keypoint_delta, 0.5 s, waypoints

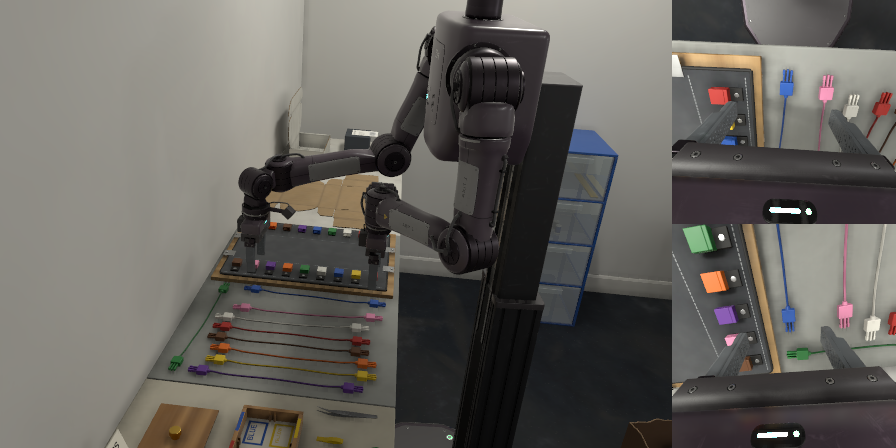R -162 759 1419, 1 100 0, -16 0 -99, 86. L 141 759 1373, 0 100 0, -15 0 -99, 110. Base. Camera 852, 2 42 91, 100 -6 0

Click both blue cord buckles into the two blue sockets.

R503541495488501444506501554 L503541497508501558489500442 B500500500
